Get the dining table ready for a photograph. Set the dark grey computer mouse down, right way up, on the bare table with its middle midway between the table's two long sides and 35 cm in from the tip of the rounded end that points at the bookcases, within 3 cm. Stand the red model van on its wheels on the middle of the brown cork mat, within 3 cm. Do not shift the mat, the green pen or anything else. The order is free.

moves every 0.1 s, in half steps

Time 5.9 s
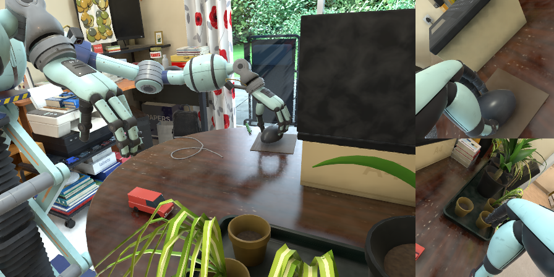C523 R457549364500600499589500453096t515488623i521606624m504606625r487607622e380519315 L545592475506600502424503565044t516483624i521424625m504423625r487427621e443550507

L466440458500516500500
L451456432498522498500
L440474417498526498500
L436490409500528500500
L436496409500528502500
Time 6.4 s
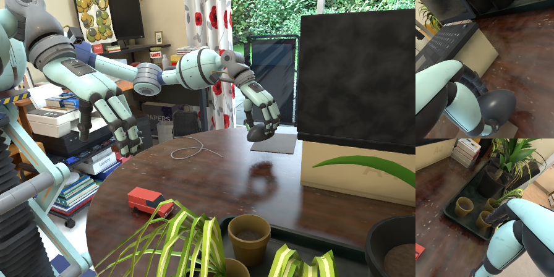C523 R457548364500600499589500453096t515488623i521606624m504606625r487607622e380519315 L532585455507600501439503579044t516483624i521424625m504423625r487427621e441552509

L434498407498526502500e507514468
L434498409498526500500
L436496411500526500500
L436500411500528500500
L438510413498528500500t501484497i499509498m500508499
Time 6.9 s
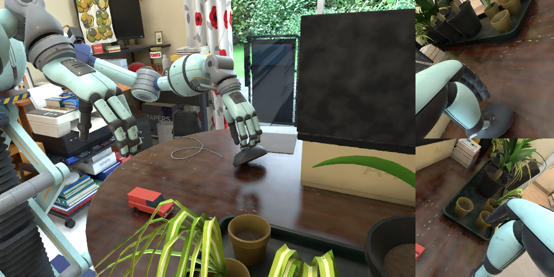C523 R457548364500600499589500453096t515488623i521606624m504606625r487607622e380519315 L515585431507600499460503592022t516468622i521432624m504430624r488430621e441557505

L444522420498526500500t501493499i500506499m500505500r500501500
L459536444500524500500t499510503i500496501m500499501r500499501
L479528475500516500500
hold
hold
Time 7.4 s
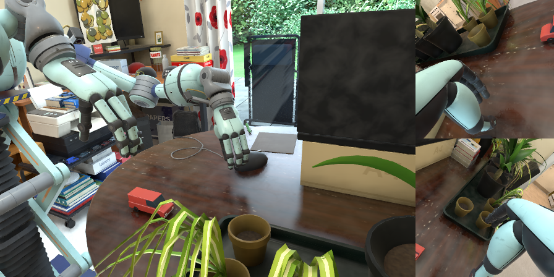C523 R457548364500600499589500453096t515488623i521606624m504606625r487607622e380519315 L509591422506600498473504596032t515476624i521429625m504430625r487429622e440560499

L496484502500500500500t500502500m500499500
L498468504t500505500i500496500m500496500r500496500
L511456518500498500500t500508500i500493500m500492500r500493500
L526458535500494502500t500510500i500490500m500490500r500490500
L540470550500486504500t500511500i500489500m500489500r500489500
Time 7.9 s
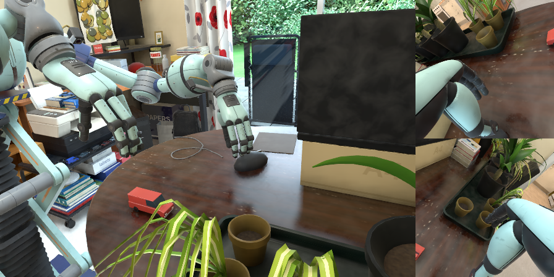C523 R457548364500600499589500453096t515488623i521606624m504606625r487607622e380519315 L512583426506600499471503596050t515486624i521420625m504420625r487420622e442557500

L545488556500480504500t500511500i500489500m500489500r500489500
L543496554500478506500t500511500i500489500m500489500r500489500
L534500544500478506500t500511500i500490500m500489500r500490500
L526498533502478504500t500510500i500492500m500491500r500491500
L517498523502480504500t500506500i500495500m500495500
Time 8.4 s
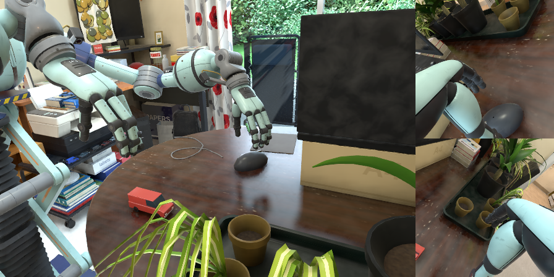C523 R457548364500600499589500453096t515488623i521606624m504606625r487607622e380519315 L522583437501600500453500588084t515503624i521404625m504403625r487403622e444553502

L507496514
hold
hold
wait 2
L496518500t500496500i500504500m500504500r500502500
L496538500500502500500t500493500i500508500m500507500r500506500
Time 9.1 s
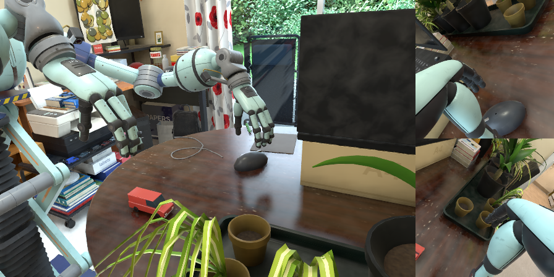C523 R457548364500600499589500453096t515488623i521606624m504606625r487607622e380519315 L523583438500600500450500587084t515503624i521404625m504404625r487402622e444553502

L496556498498504500500t500490500i500510500m500510500r500509500
L496558500498506498500t500490500i500511500m500510500r500510500
L496552500t500489500i500511500m500511500r500510500
L496534500t500489500i500511500m500511500r500510500
R496498500 L496516500t500490500i500510500m500511500r500511500
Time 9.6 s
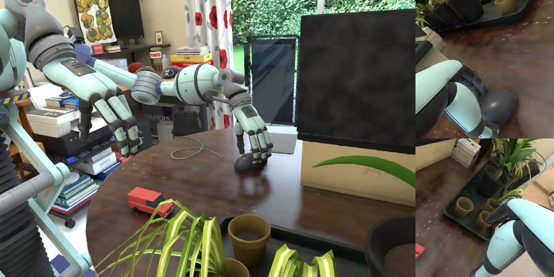C523 R457548364500600499589500453096t515488623i521606624m504606625r487607622e380519315 L523597438500600500453500588051t515487624i521421625m504420625r487418622e441558501

L496504502t500490500i500505500m500505500r500511500
Lt501500500i500501500m501500500r500505499
Lt501493499i500504499m500502499r500503499
Lt501486498i500508499m500504499r500502499
Lt501484497i500509499m500505499
Lt501482497i499511499m500507499
Li499511498m500508499
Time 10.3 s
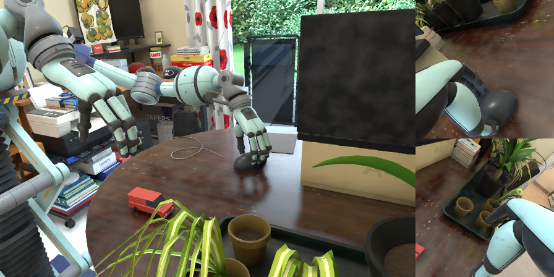C523 R457548364500600499589500453096t515488623i521606624m504606625r487607622e380519314 L523597438500600500453500588044t515483624i521425625m504423625r487427621e441558501

Lt500483497
hold
hold
L496484502500502500500
L496468500500506500500
L490448490500512500500
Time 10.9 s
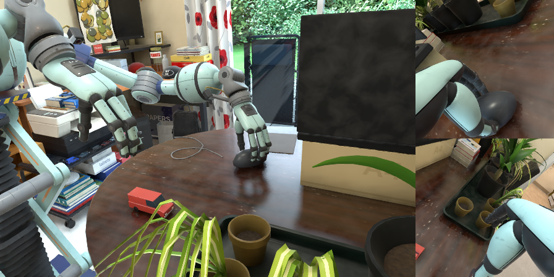C523 R457549364500600499589500453096t515488623i521606624m504606625r487607622e380519314 L523594438500600500456500590044t515484624i521425625m504424626r487427621e442557501

L475440475500520500500
L458452456500524500500
L443474439500526500500
L441502437500526500500
L449520446498526500500
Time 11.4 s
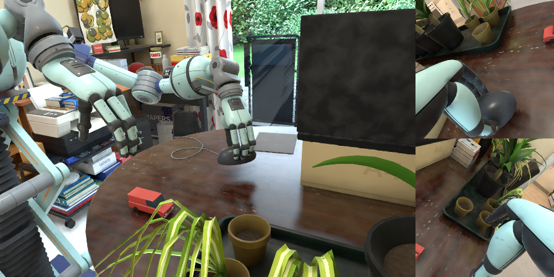C523 R457548364500600499589500453096t515488623i521606624m504606625r487607622e380519314 L511587425500600500477500597044t515484624i521425625m504424626r487427621e443556498

L466536464498524500500
L481542481498524500500
L490538494500520500500
L494526500500512500500
L496516502500506500500
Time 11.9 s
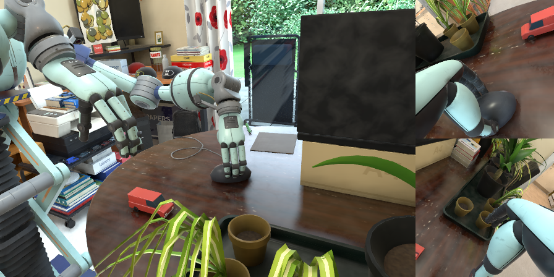C523 R457549364500600499589500453096t515488623i521606624m504606625r487607622e380519314 L508597421500600500493500600044t515484624i521425625m504424626r487427621e442560493

L498510502
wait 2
Lt499482497m501507498r500501501
hold
L496500502t499486498i500507499m500505499
Lt500495500i500502500m500502500r500500499
L496498502t501500500i500499500m499500500
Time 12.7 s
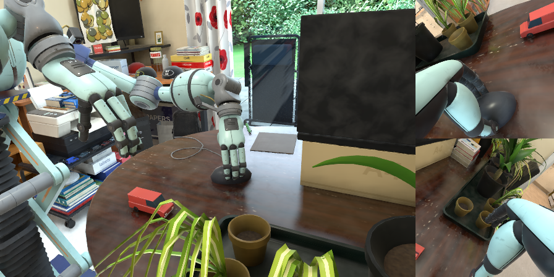C523 R457548364500600499589500453096t515488623i521606624m504606625r487607622e380519314 L508597421500600500494500600046t515485625i521425625m504424626r487427622e442560493

Lt501500500m500499500r500499499
Lt500501500i500499500m500499500r500499500
Li500499500m500499500r500498500
L498494500t500503500i500497500m500497500r500497500
L498480500t500506500i500493500m500493500r500491500
L496458500t500508500i500491500m501491500r500488500
L488432497500504500500t500509500i500489500m501490500r500487500
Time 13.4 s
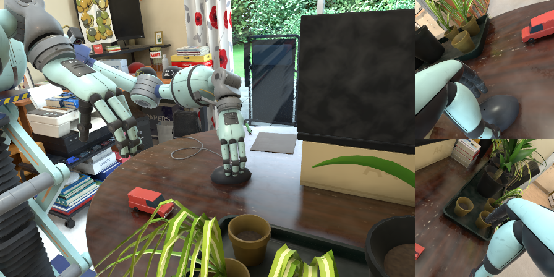C523 R457549364500600499589500453096t515488623i521606624m504606625r487607622e380519314 L508592421500600500494500600063t515493625i521415626m504414626r487415621e443559493

L475416489498510500500
L451420472498516498500
L424438459498522498500
L408462448498524498500
L401480444498524498500
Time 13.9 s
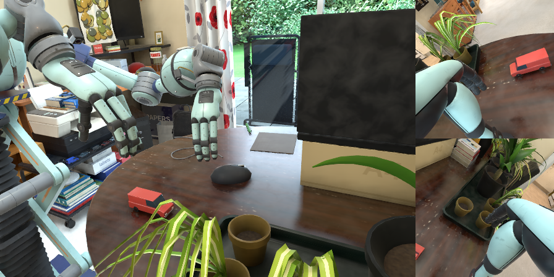C523 R457548364500600499589500453096t515488623i521606624m504606625r487607622e380519314 L491577411502600498511502599073t515498625i521410625m504409626r487409621e444557493

L399492443498526498500
L399494443498526500500
L401496444498526500500
L405500446498526498500
L422508456498526498500
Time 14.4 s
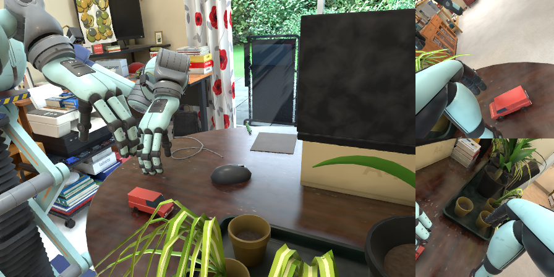C523 R457548364500600499589500453096t515488623i521606624m504606625r487607622e380519314 L466576396503600496534503594073t515498625i521410625m504409626r487409621e442562487

L438516465498524498500
L463524480498520500500
L482526493498516500500
L494516500
hold
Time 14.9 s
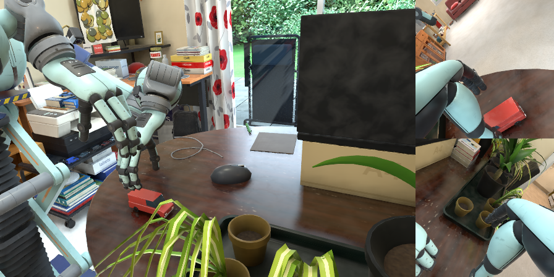C523 R457549364500600499589500453096t515488623i521606624m504606625r487607622e380519314 L460582393503600495546503589073t515498625i521410625m504409626r487409621e440565484

hold
hold
L502516500t500498500i500503500m500503500r500504500
L504536498500498500500t500495500i500507500m500507500r500508500
L504552496t500491500i500509500m500510500r500510500
L502556496500496498500t500490500i500510500m500510500r500511500
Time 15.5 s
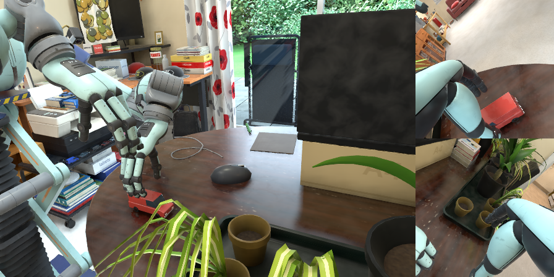C523 R457548364500600499589500453096t515488623i521606624m504606625r487607622e380519314 L461588392503600495545503589062t515493625i521416625m504416626r487417621e439567484

L500550500t500490500i500510500m500510500r500511500
L498536502t500490500i500511500m500511500r500511500
L498516502498500500500t500491500i500511500m500511500r500511500
Lt500490500i500506500m500506500r500505500
L498500502i500501500m500502500r501500500
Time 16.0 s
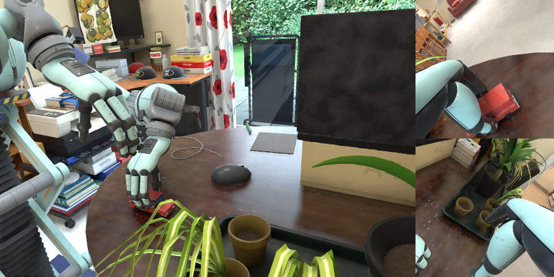C523 R457548364500600499589500453096t515488623i521606624m504606625r487607622e380519314 L461596392503600494544504590034t515479625i521430626m504431626r487432621e436570485

L498500502t500495499i500503499m500502499r500501500
Lt501493498i500505498m500503498r500501500
Lt501490497i500509498m500507498
hold
Lt500492498i500507499m500505499
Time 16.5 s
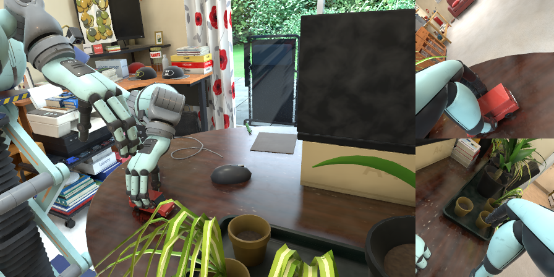C523 R457548364500600499589500453096t515488623i521606624m504606625r487607622e380519314 L461596392503600494544504590032t515479624i521432625m504432625r487432622e436570485

Lt500491499r500501500
hold
hold
hold
hold
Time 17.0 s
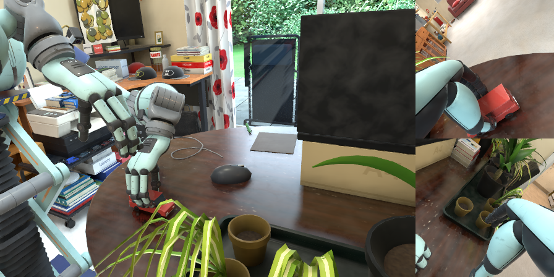C523 R457548364500600499589500453096t515488623i521606624m504606625r487607622e380519314 L461596392503600494544504590029t515477624i521433625m504433625r487432622e436570485

hold
hold
hold
L498486502
L500464504
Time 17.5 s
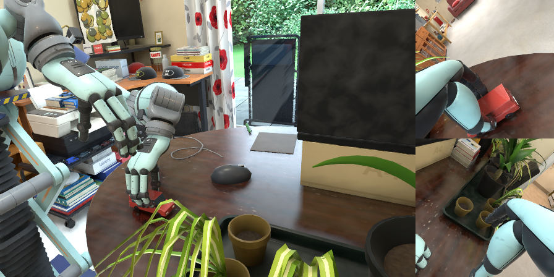C523 R457548364500600499589500453096t515488623i521606624m504606625r487607622e380519314 L461595392503600494544504590028t515477624i521433625m504434625r487432622e436570485

L509438512500496500500
L521424523500490500500t501491498i499505499m500503500r500502500
L542432544500478500500
L561452561500468500500t501489498i500507499m500504499
L574474575500462500500t501488497i500508498m500505498r500502499
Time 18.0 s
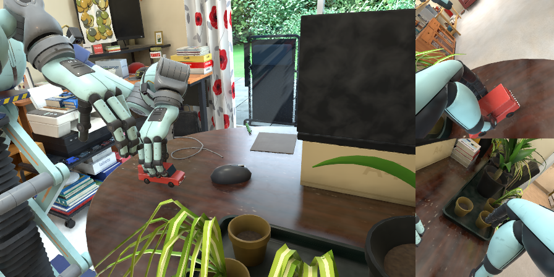C523 R457548364500600500589500453096t515488623i521606624m504606625r487607622e380519314 L470580400504600495531504595028t516476624i521433625m504434626r487434622e440563490

L578490579500460500500t501486497i500509498r500502499
L578498579500460500500t501485497m500505499
L578498577500460500500t500483496i500510498m500505499
L578496577500458498500
L578498579500458498500t500482495i499511497m501506498
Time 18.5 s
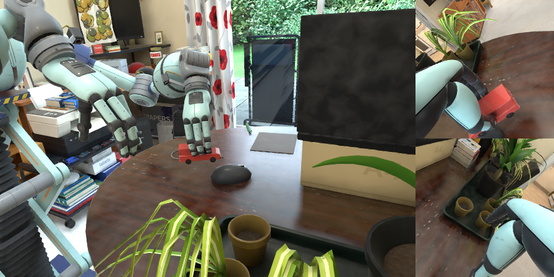C523 R457548364500600500589500453096t515488623i521606624m504606625r487607622e380519314 L491579420505600496495504600027t516476624i521434626m504434626r487434621e439560504

L578498579500460500500
L580498578500460500500t500483496i499510497
L578498577502458500500
L578498577502458498500
L578496579500458498500
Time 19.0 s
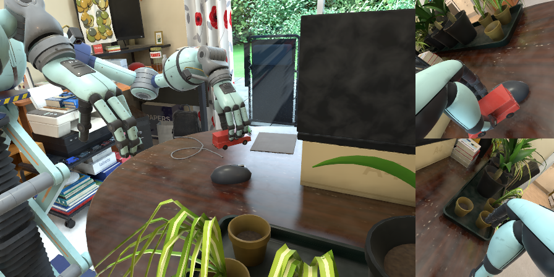C523 R457549364500600500589500453096t515488623i521606624m504606625r487607622e380519314 L512579439506600499459503591027t515476624i520434626m504434626r487434621e438556510

L578498577500460498500
L576498577500460498500t500484496m500505498
L578498577500458498500i500509497
L578500579502458500500
L574506575502460500500
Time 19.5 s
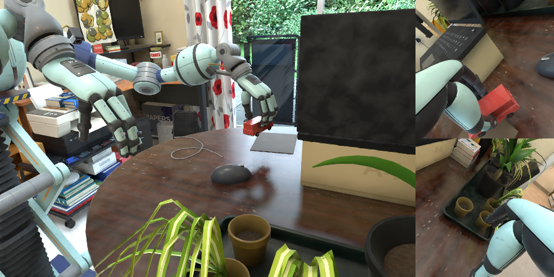C523 R457548364500600499589500453096t515488623i521606624m504606625r487607622e380519314 L534579459506600501429503570027t515476624i521434625m504434626r487434621e441551510

L567522567500460498500t500483495i500510497
L557540557500460498500t500482495m500506498
L534554538502464498500
L515558517502472498500
L500550504500484498500
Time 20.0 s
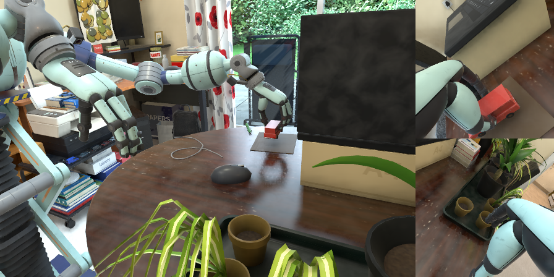C523 R457549364500600499589500453096t515488623i521606624m504606625r487607622e380519314 L547590472505600503410503544027t515476624i521434625m504434626r487434621e443551506

L496534500500494498500
L494520500
L494512500
hold
hold
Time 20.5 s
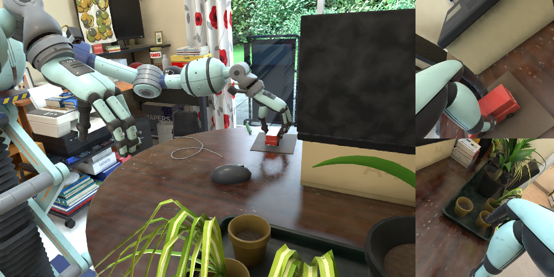C523 R457548364500600499589500453096t515488623i521606624m504606625r487607622e380519314 L547594472507600504409505542027t515476624i521434625m504434625r487434621e442553505

hold
Lt500487497i500508498m500504499
L496506502t500495499i500503499m500501499r500501500
Lt500501500i500499500m500499500r500499500
L494506500
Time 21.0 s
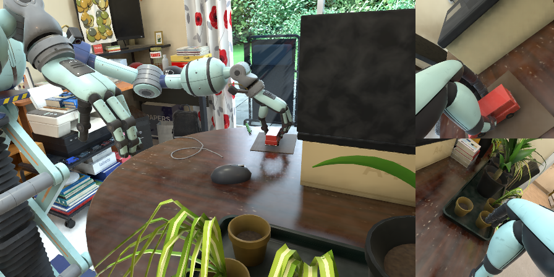C523 R457548364500600500589500453096t515488623i521606624m504606625r487607622e380519314 L547594472506600504409504542029t515478624i521434625m504434625r487434621e443553505

Li500499500m500499500r500498500
L494502500t500501500i500499500m500499500
L494490502t500503500i500497500m500497500r500497500
L494470502t500507500i500491500m500491500r500492500
L492444500t500509500i500488500m500489500r500489500
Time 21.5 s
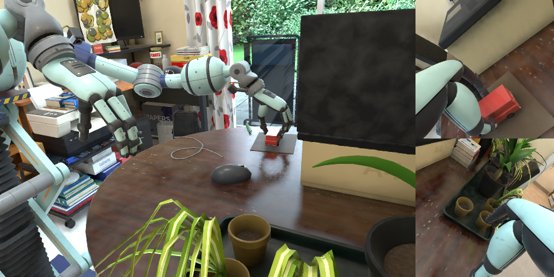C523 R457549364500600499589500453096t515488623i521606624m504606625r487607622e380519314 L547592472506600504409504542037t515481624i521429625m504429625r487429621e443553506

L488422501t500510500i500488500m500488500r500488500
L474412501t500510500i500490500m500489500r500489500
L460408502t500510500i500490500m500490500r500489500
L446420502t500511500i500490500m500490500r500489500e499480524
L440432505i500492500m500492500r500491500
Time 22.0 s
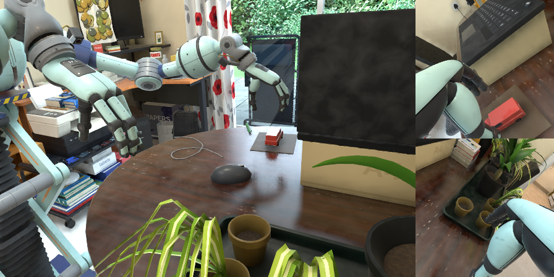C523 R457548364500600499589500453096t515488623i521606624m504606625r487607622e380519314 L540571472507600504409504542072t515497624i521410625m504411626r487410622e442548513

L442448505t500504500
L450460502
L460472502m500499500
L472482501
L484490503
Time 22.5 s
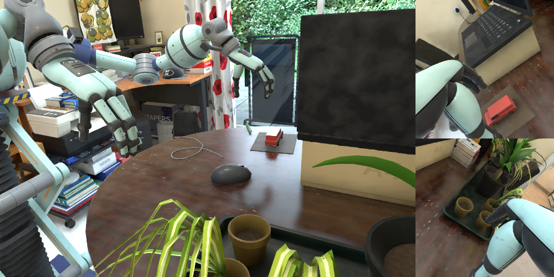C523 R457548364500600499589500453096t515488623i521606624m504606625r487607622e380519314 L529562472507600504409505542080t515501624i521406625m504406626r487405622e438546522

hold
hold
hold
hold
hold
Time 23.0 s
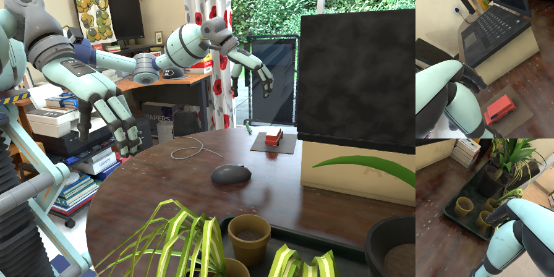C523 R457548364500600499589500453096t515488623i521606624m504606625r487607622e380519314 L528561472506600504409504542080t515501624i521406625m504406626r487405622e437546522

hold
hold
hold
hold
hold
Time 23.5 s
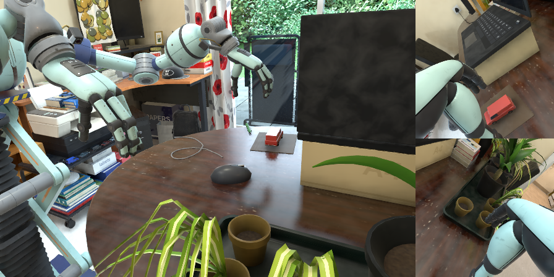C523 R457548364500600499589500453096t515488623i521606624m504606625r487607622e380519314 L528561472506600504409504542080t515501624i521406625m504406626r487405622e438546522

done
